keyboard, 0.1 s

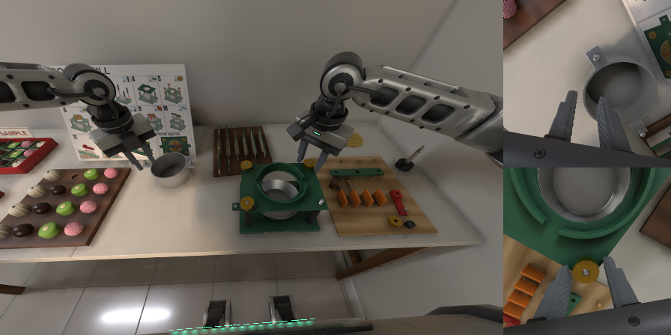R 150 320 298, 0 100 0, -74 0 68, 39. L -296 341 317, 0 100 1, 70 0 71, 25. Base. Camera 1295, 0 75 66, 100 0 0

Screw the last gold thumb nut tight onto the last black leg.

R> d1 r8 s1 q1
